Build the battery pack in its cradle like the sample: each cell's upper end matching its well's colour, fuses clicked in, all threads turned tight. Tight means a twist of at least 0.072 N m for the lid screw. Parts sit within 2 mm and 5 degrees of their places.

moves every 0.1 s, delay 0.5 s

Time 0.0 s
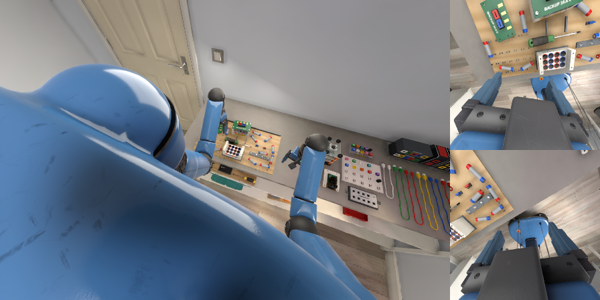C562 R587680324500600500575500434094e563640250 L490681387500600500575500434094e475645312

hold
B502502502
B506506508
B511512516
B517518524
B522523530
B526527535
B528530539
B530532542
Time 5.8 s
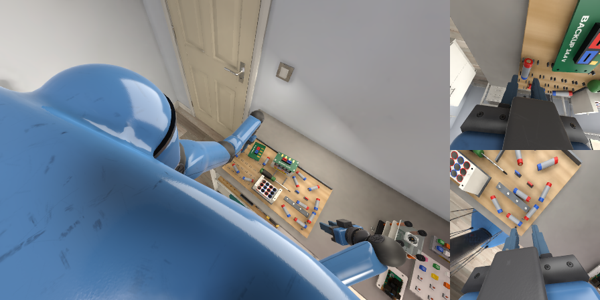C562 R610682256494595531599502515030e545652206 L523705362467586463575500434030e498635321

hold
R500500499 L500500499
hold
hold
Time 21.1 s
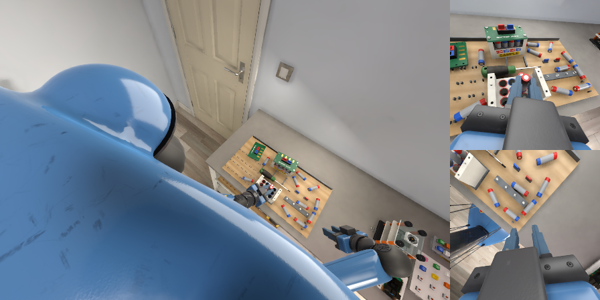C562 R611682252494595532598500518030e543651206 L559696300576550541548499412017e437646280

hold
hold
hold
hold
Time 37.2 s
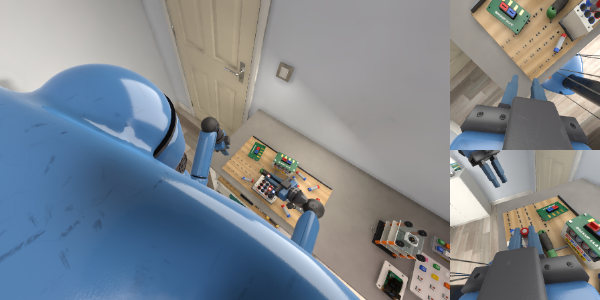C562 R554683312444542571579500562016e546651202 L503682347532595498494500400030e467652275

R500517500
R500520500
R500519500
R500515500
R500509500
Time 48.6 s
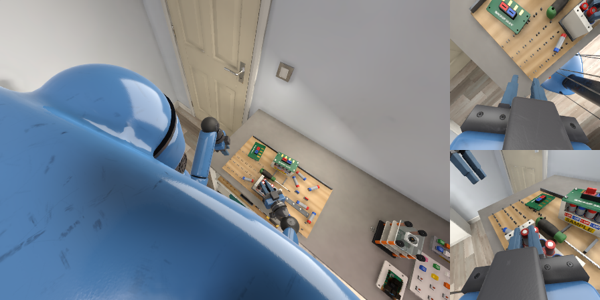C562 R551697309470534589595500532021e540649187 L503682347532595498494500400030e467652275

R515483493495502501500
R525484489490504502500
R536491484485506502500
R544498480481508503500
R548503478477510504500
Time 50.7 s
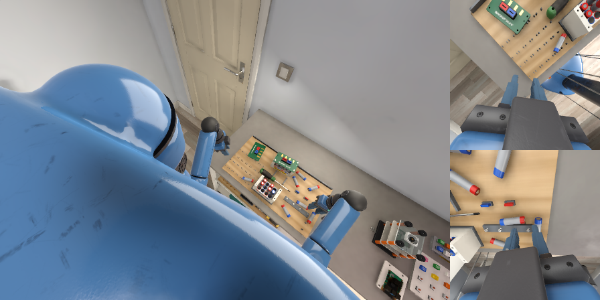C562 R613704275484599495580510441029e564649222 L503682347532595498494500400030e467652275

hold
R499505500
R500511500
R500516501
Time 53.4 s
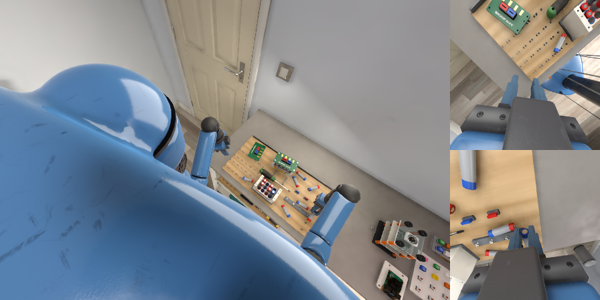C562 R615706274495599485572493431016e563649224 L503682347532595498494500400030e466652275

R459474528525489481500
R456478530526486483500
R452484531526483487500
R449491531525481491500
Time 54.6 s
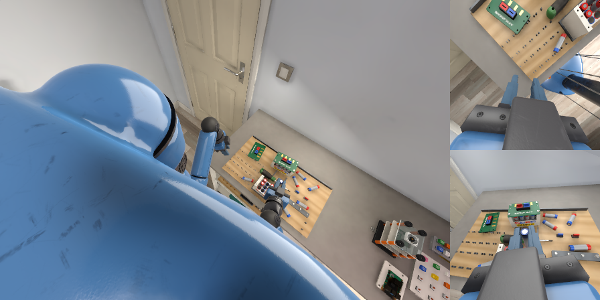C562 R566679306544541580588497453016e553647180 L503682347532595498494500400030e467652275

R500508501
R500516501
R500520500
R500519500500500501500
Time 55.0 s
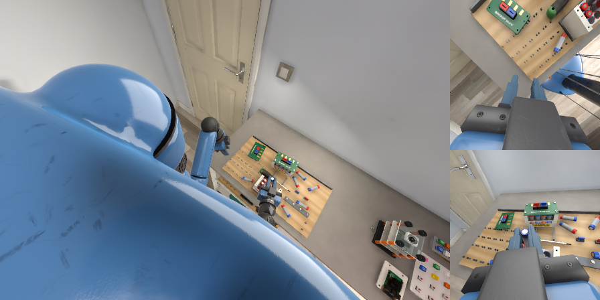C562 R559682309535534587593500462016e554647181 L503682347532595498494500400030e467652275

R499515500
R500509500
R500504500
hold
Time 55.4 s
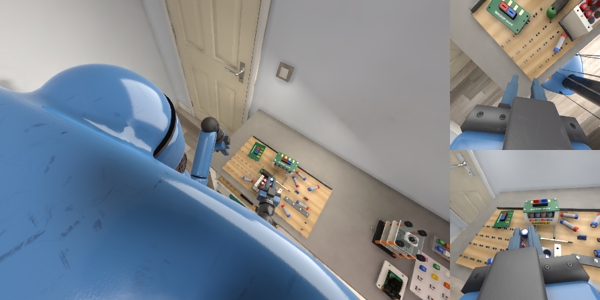C562 R560687309535534587593500462016e554648182 L503682347532595498494500400030e467652275

R500500500
hold
R500501500
R500505500
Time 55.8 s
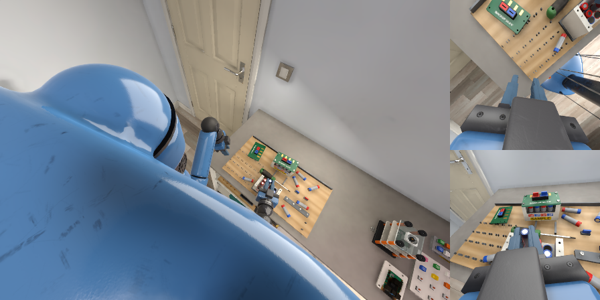C562 R559692309535534587593501462016e553648183 L503682347532595498494500400030e467652275

R500508500500500500510
R499506500500500500508
R499501500
hold
hold
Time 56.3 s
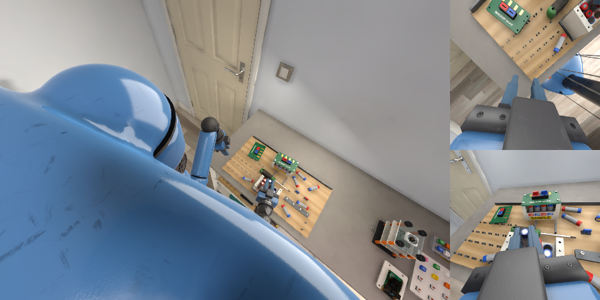C562 R560693309535534587593501462016e553648183 L503682347532595498494500400030e467652275

hold
hold
hold
R506496497497501494507
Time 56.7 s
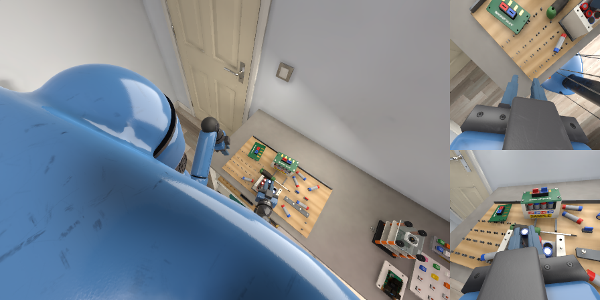C562 R559695309535534587593501462022e553648184 L503682347532595498494500400030e467652275

R512491495493502487500
R517486492488502481500
R521484490484503477500
R524485489480503476500
R524488489477503476500
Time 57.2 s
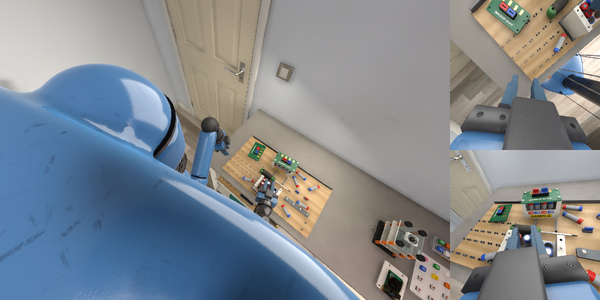C562 R560695309536535587593499462024e553648184 L503682347532595498494500400030e467652275

R524492488474503478500
R524495488472502481500
R523498488470501484500
R522502487468500486500
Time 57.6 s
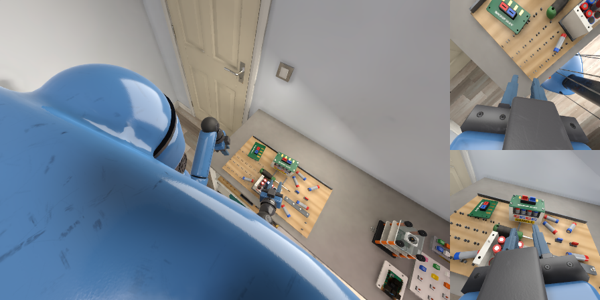C562 R568689306550538578586465463031e553648183 L503682347532595498494500400030e467652275

R521505487468500490500
R520508487467499493500
R519511487466498496500
R518513487466497499500
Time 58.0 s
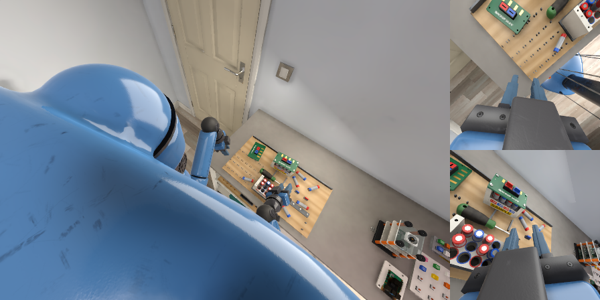C562 R578686300565548558568429483031e552649186 L503682347532595498494500400030e467652275

R517514488466496502500
R516515488466496505500
R514517488467496507500
R513517488468495509500
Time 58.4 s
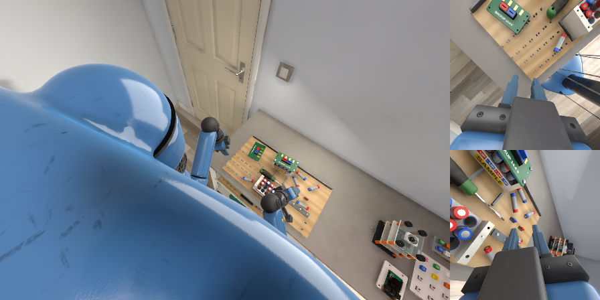C562 R588689294572562532557421523031e550651195 L503682347532595498494500400030e467652275

R512516489470495511500
R510515490473496512500
R507512492478497511500
R505508495485498508500
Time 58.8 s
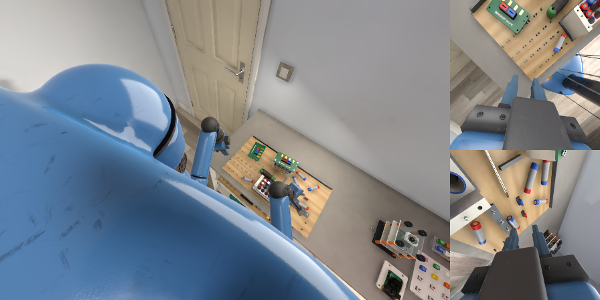C562 R595695289568574500558446561031e549652207 L503682347532595498494500400030e467652275

R502504497492499504500
hold
hold
hold
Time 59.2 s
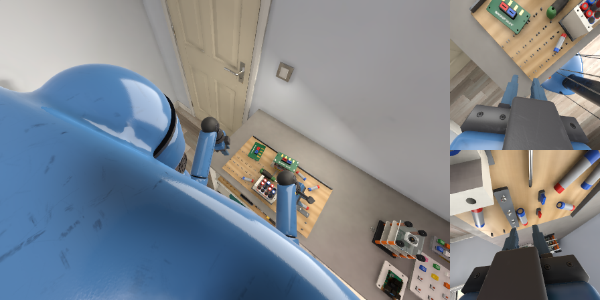C562 R600702284556578471558488580031e551651221 L503682347532595498494500400030e467652275

R500505501502500503500
R500511501504500505500
R500516500503500504500
R500517500
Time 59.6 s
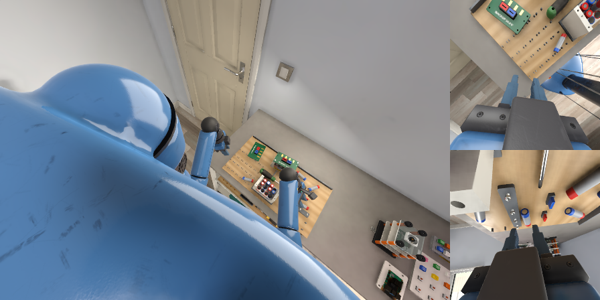C562 R601704283552577463558500582031e553649227 L503682347532595498494500400030e467652275

R500514501501500501500
R500509500
R500505500
hold
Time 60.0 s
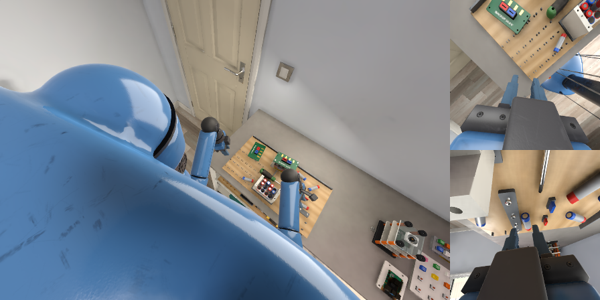C562 R601707283548581466558500582031e553650226 L503682347532595498494500400030e467652275

R500503500500499501468
hold
hold
hold
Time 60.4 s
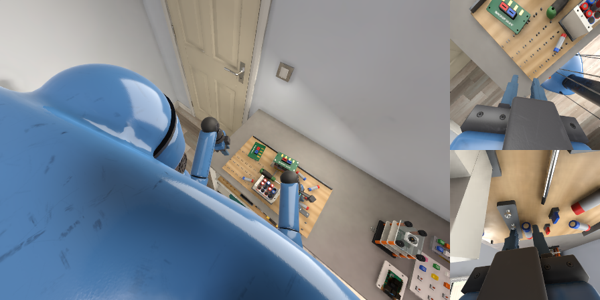C562 R601712283547581467558500582032e554649227 L503682347532595498494500400030e467652275

R500503500
hold
hold
hold
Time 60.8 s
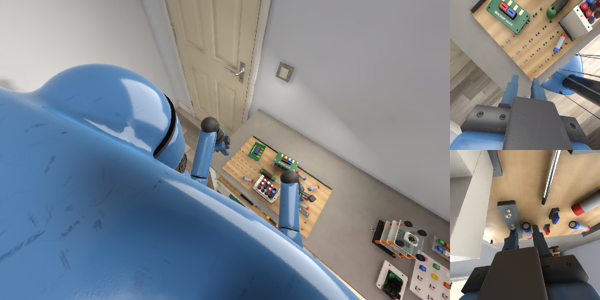C562 R601712284547582467557501582030e554649227 L503682347532595498494500400030e467652275

R500502499500500500515
R500500500
R500496500
R500490500
R500485499
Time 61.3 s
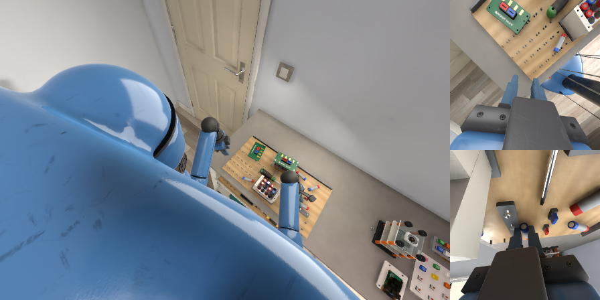C562 R601712284547582467557500582017e554649227 L503682347532595498494500400030e467652275

R500483499
R500485500
R500489500
R500494500
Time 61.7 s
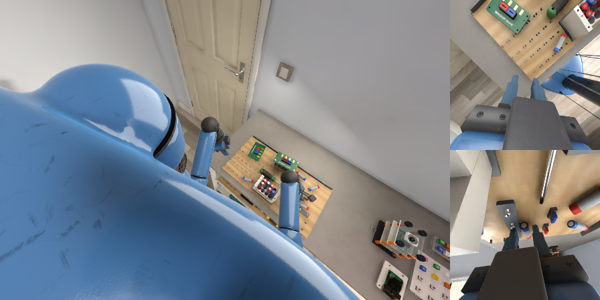C562 R601711284547582467557500582032e554649227 L503682347532595498494500400030e467652275

hold
hold
R501500500503506500490
R501500499508512500500
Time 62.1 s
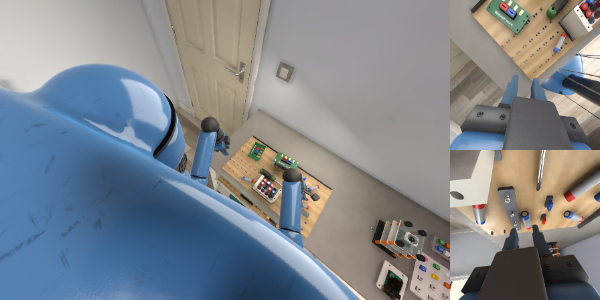C562 R601705284547582467557500582032e554650226 L503682347532595498494500400030e467652275

R502501498511518501500
R502502498514523502500
R502502498515527502500
R503501498515529501500
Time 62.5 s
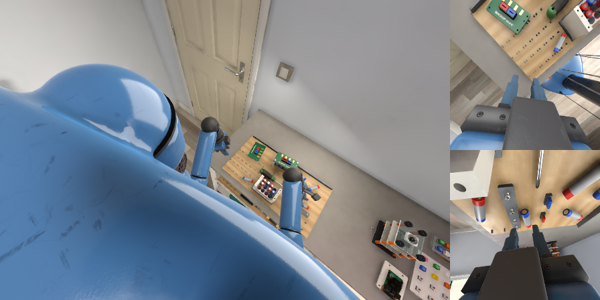C562 R601704284547582467558499581032e553650226 L503682347532595498494500400030e467652275

R503501498514530502500
R503501498513530503500
R503501498512530503500
R503501498511531503500
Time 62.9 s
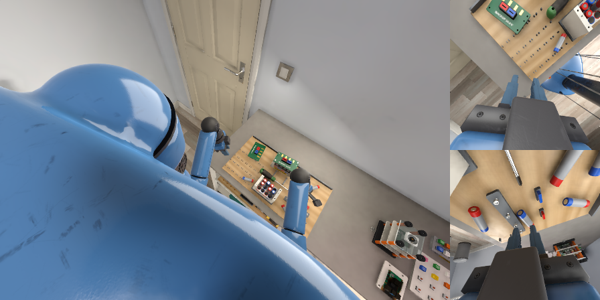C562 R602704283536588470580487559022e555650225 L503682347532595498494500400030e467652275

R503501498510531503500
R503501498509531504500
R503501498508532505500
R503500499507532505500
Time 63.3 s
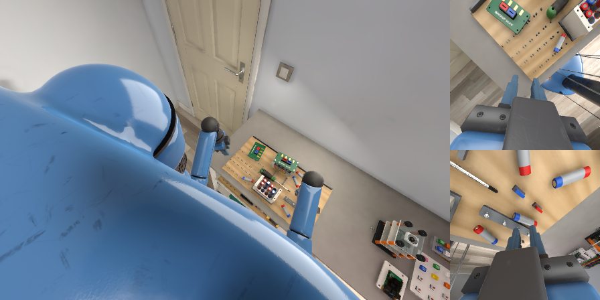C562 R603705282520595477598483514022e556650224 L503682347532595498494500400030e467652275

R503500499506532506500
R503500499505532507500
R503500499504531507500
R503500499503531508500
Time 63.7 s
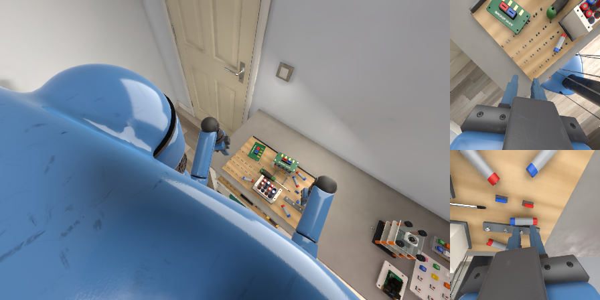C562 R605705282505599485593490465022e558650223 L503682347532595498494500400030e467652275

R503500499503532509500
R503500499502532509500
R503500498500531510500
R503499498500531511500
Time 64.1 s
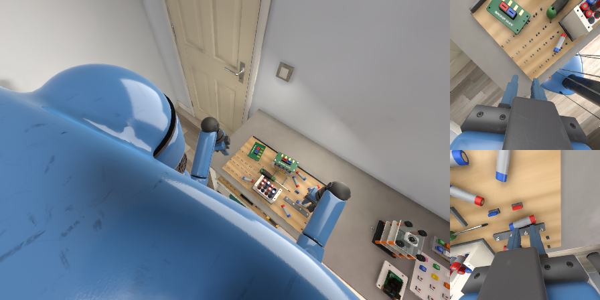C562 R606706281490599495565502424022e561650222 L503682347532595498494500400030e467652275

R503499499499531512500
R503500499498530513500
R504499499498528513500
R503499499498526512500
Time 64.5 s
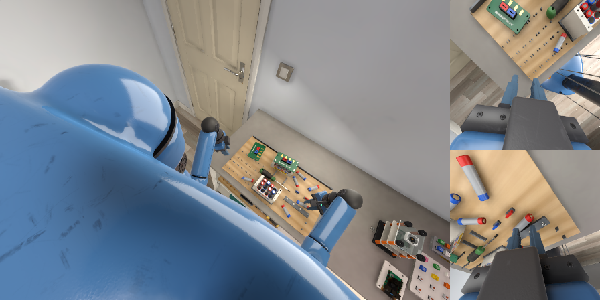C562 R607706281477597506521511403022e563649222 L503682347532595498494500400030e467652275

R503499500498521510500
R502499500498515508500
R501499500499508504500
hold
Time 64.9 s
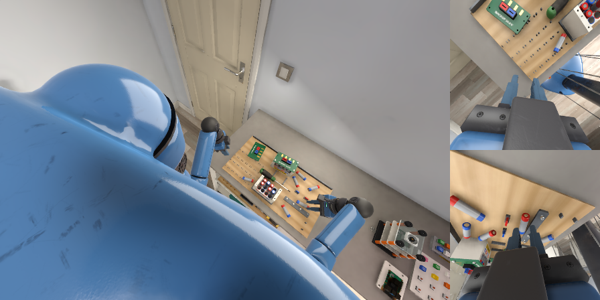C562 R609706280464592518473508404022e566649221 L503682347532595498494500400030e467652275

hold
hold
R500506499
R500512498
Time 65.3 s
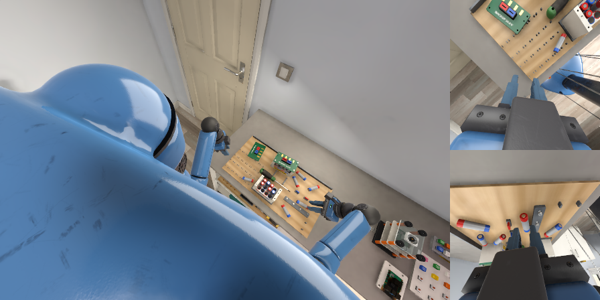C562 R610705280458587527446500416022e568649220 L503682347532595498494500400030e467652275

R500515499500500501500
R500517500
R501514500
R500509499
hold
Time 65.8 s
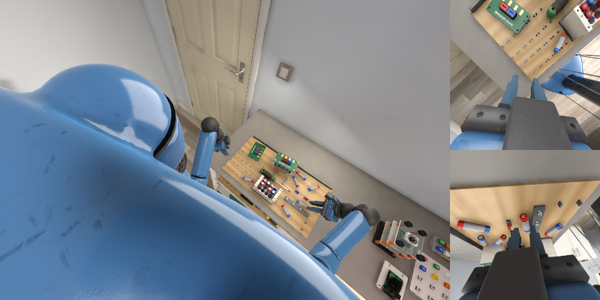C562 R610706280458587527446500416022e568649220 L503682347532595498494500400030e467652275

R500501500
R500500500500500500478
hold
R500499500
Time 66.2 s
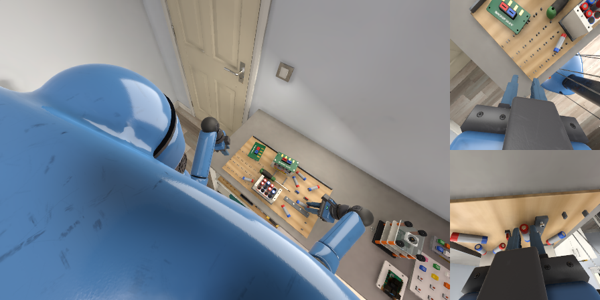C562 R610713280457586527446499416022e569648221 L503682347532595498494500400030e467652275

hold
hold
hold
R498492501502499497500
